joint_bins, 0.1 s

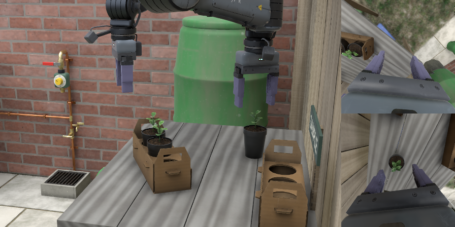R joints -7 10 -22 94 -46 -81 -17, 313 -113 147, 0 0 -100, -100 6 0, 75. L joints 15 37 -100 116 -35 -75 128, 36 101 162, 0 0 -100, 6 100 0, 72. Torso joints 764. Base. Camera -243 -1081 439, 31 91 -28, 94 -33 0

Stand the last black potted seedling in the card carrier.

129 128 128 127 128 128 128 204 128 128 128 128 128 128 128 194 128 128 128 128
